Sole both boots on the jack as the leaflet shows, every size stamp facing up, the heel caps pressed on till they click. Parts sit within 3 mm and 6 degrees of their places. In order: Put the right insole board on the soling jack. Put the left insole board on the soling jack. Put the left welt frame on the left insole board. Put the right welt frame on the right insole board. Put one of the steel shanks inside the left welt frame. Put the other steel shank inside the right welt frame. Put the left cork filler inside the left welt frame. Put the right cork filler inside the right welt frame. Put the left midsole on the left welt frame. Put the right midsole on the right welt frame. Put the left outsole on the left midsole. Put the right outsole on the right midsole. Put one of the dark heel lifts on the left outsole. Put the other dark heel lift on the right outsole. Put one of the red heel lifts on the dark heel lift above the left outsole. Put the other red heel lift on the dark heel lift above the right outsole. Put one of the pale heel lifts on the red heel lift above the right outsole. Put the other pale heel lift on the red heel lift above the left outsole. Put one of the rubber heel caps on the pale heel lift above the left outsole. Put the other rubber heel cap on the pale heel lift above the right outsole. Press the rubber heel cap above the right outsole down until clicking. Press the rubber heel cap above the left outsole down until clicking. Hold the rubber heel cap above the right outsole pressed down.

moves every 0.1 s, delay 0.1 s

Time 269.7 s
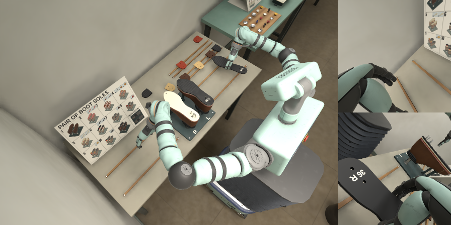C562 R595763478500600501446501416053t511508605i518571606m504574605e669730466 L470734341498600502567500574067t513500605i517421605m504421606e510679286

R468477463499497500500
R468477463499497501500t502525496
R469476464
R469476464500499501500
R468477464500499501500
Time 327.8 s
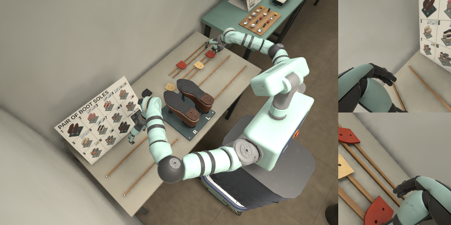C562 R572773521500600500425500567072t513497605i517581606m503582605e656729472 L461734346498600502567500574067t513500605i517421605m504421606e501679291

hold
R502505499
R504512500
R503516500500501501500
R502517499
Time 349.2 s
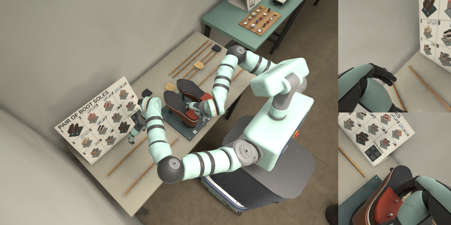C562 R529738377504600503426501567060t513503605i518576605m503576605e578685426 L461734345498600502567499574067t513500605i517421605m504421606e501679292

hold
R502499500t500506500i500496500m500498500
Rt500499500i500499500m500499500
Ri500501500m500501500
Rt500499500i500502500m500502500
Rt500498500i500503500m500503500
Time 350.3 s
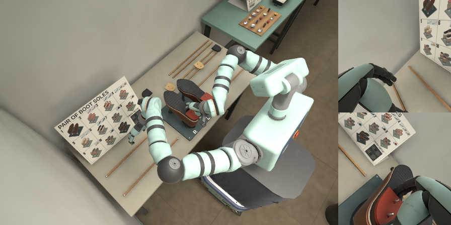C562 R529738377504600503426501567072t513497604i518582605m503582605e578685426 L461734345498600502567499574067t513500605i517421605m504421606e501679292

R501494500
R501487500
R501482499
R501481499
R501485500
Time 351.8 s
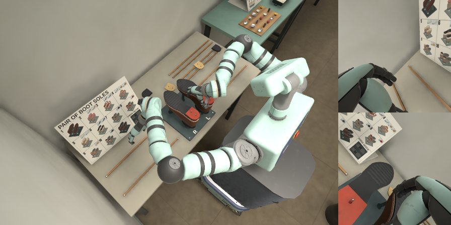C562 R532729400503600502426501567071t513498604i518581605m503581605e590684445 L461734345498600502567499574067t513500605i517421605m504421606e501679292

R509504552
R509508551500502500500
R509511550500504500500
R510515549500504500500
R510517548500504501500e528529522
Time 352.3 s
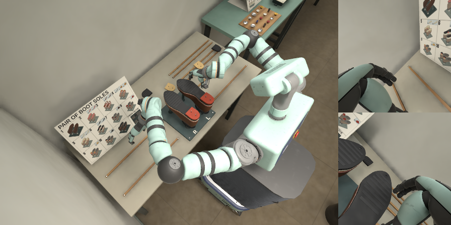C562 R537735428503600501430501571071t513498604i518581605m503581605e606695463 L461734345498600502567499574067t513500605i517421605m504421606e501679291

R510519548500504501500e528530519
R510521547500504501500e528528516
R511522546500504501500e528526513
R511523545500503500500
R511524545500502501500
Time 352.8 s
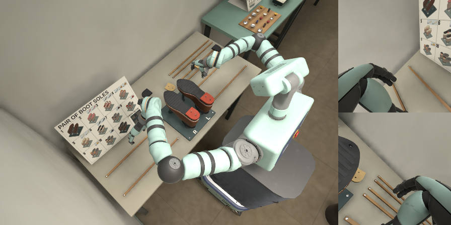C562 R541747454502600500435501576071t513498604i518581605m503581605e622709471 L461734345498600502567499574067t513500605i517421605m504421606e501679291

R511524544500502501500
R512524545
R512524545501500501500
R511524544500499501500
R511524543500498501500
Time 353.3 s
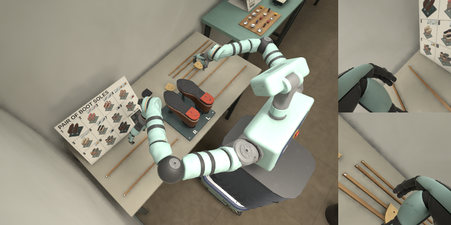C562 R547762480501600500436501577071t513498604i518581605m503581605e636719474 L461734346498600502567499574067t513500605i517421605m504421606e501679291

R510523540500497501500
R509522535500496501500
R507517524
R504512513501499501500
R502506504
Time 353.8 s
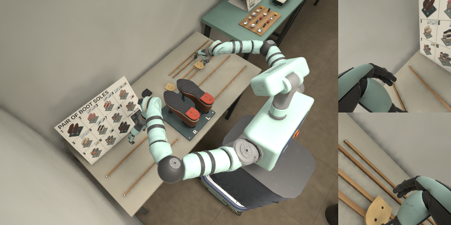C562 R551772496500600500432500573071t513498604i518581605m503581605e641723474 L461734346498600502567500574067t513500605i517421605m504421606e501679291

R501501500
hold
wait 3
R500498498
hold
R500498499
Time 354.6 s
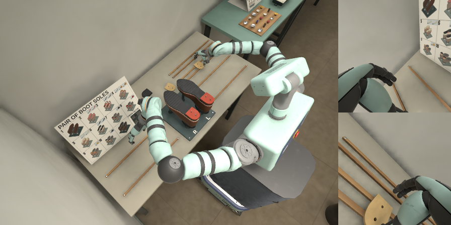C562 R551774496499600500432500573071t513498604i518581605m503581605e642724474 L461734346498600502567500574067t513500605i517421605m504421606e501679291

hold
hold
R501505499
R500512499
R500516500
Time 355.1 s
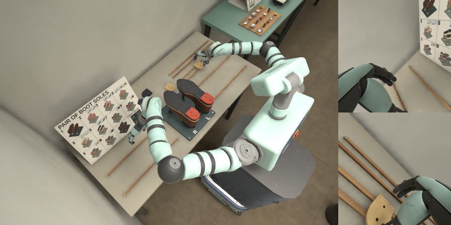C562 R550776496500600500432500573071t513498604i518581605m503581605e641726473 L461734346498600502567500574067t513500605i517421605m504421606e501679291

R501517500
R501514499
R501509499
hold
hold
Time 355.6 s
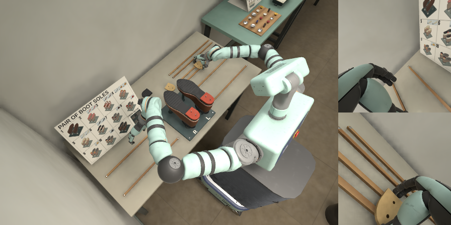C562 R550783496500600500432500573071t513498604i518581605m503581605e641729472 L461734346498600502567500574067t513500605i517421605m504421606e501679291

Rt500503500i500497500m500497500
Rm500499500
Rt500507501i500495501m500498500
Rt500501500i500499500m501500500
Rt500504500i500497500m500498500
Rt500508500i499495500m500497500
Rt500511500i499493500m500496500
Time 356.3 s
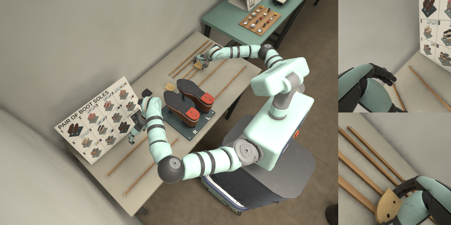C562 R550783496500600500432500573063t513502605i518577605m504579605e641729472 L461734346498600502567500574067t513500605i517421605m504421606e501679291

hold
Rt500510500i500491500m500495500
hold
Rt501511500
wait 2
R501497500
R501492499
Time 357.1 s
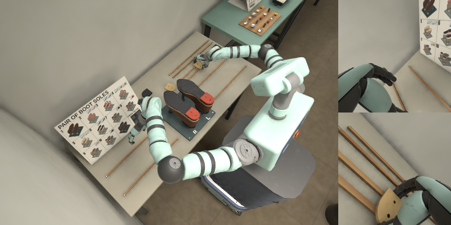C562 R550783496500600500432500573059t513504605i518575605m503576606e641729472 L461734346498600502567500574067t513500605i517421605m504421606e501679291

R500485497
R499479489500499499500
R498475479
R496472468500499500500
R495470460500498500500
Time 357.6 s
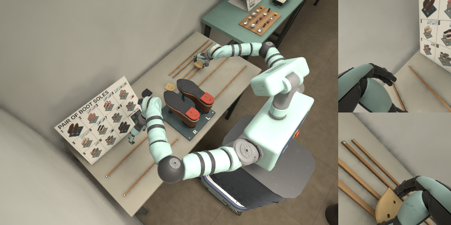C562 R549772487500600500431500572059t513504605i518575605m503576606e640725473 L461734346498600502567500574067t513500605i517421605m504421606e501679291

R494469457500498500500
R493470456500498500500e484485501
R493471456499498500500
R493470457499498499500
R493469457500498499500
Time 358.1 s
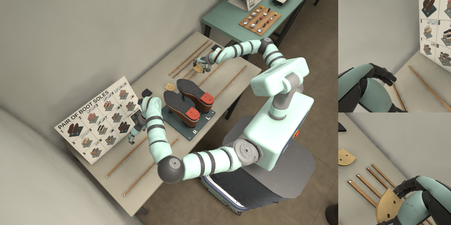C562 R545756464500600500428500570059t513504605i518575605m503576606e632717474 L461734346498600502567500574067t513500605i517421605m504421606e501679291

R493469457500498500500
R492470457499498500500
R492471456
R492472456500499500500
R492474455500498500500
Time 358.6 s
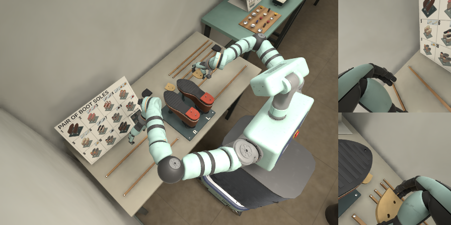C562 R540741440500600501427500568059t513504605i518575605m503576606e617704469 L461734346498600502567500574067t513500605i517421605m504421606e501679291

R492476454
R492478453
R492482452
R492485451
R492488450e468484469
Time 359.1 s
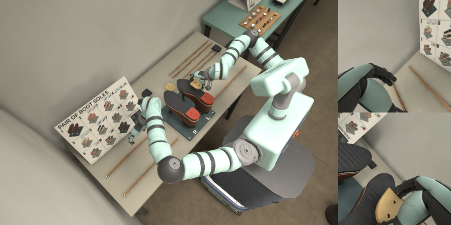C562 R535731413500600501426500567059t513504605i518575605m503576606e599689456 L461734345498600502567500574067t513500605i517421605m504421606e501679291

R492492450
R492495450
R492497450
R494501453
R495504459e480501467
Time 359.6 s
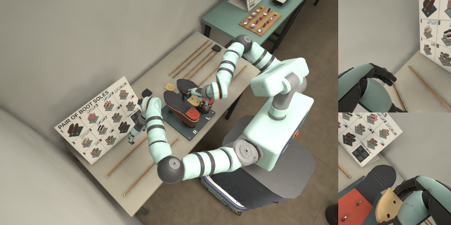C562 R530729385501600501426500567059t513504605i518575605m503576606e584680435 L461734345498600502567499574067t513500605i517421605m504421606e501679291

R497505472
R499506484
R500503493
hold
hold
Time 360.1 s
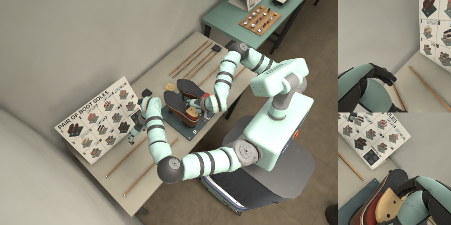C562 R529732377500600500426500567059t513504605i518575605m503576606e580681427 L461734345498600502567499574067t513500605i517421605m504421606e501679292

hold
hold
hold
R503499501
hold
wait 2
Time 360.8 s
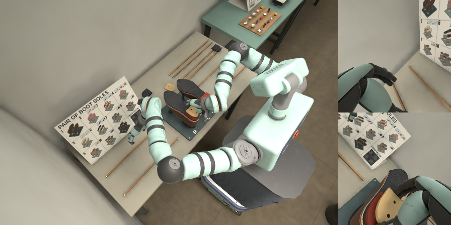C562 R529732377500600500426500567059t513504605i518575605m503576606e580681428 L461734345498600502567499574067t513500605i517421605m504421606e501679292

R501500500501501499500
R501502499502501498500
R501503499502501499500
R502504500
R502504500
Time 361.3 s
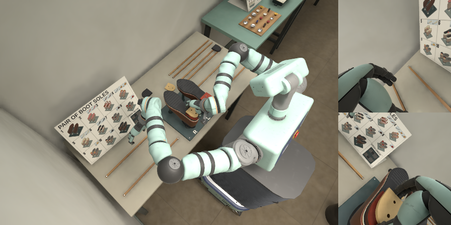C562 R529734377502600502427500568059t513504605i518575605m503576606e579681426 L461734345498600502567499574067t513500605i517421605m504421606e501679292

R502503500
R502501500
hold
Rt499511499i500492500
hold
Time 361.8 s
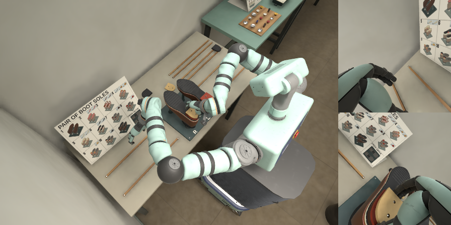C562 R529735377502600502427500568059t513504605i518575605m503576606e579682426 L461734345498600502567499574067t513500605i517421605m504421606e501679292

R501499500
R501501500501500500500
R501502500
R501501500501500500500
hold
